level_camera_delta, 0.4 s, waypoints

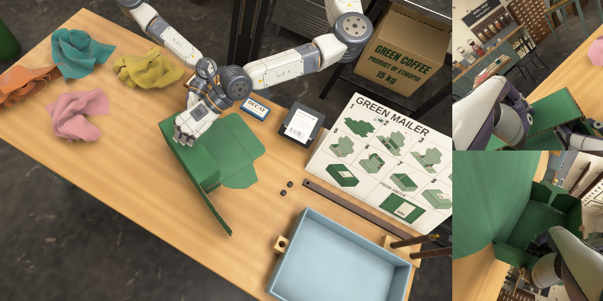R -112 820 452, -80 44 -42, 47 1 -88, 13, tips 15 36 122, 21 63 125, 5 66 124, -12 74 121, -27 81 109. L -76 725 384, -28 95 -12, 73 29 62, 0, tips 21 -44 80, 17 -51 125, 6 -43 74, -10 -41 66, -22 -39 60. Base. Camera 884, 6 90 43, 100 -7 0

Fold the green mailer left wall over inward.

R496502498500495500503t500498500i500502500m500502500r500502500l500501500 L501504500500500499500t500500499i499498500m500500500r500500500l500500500 B500500500
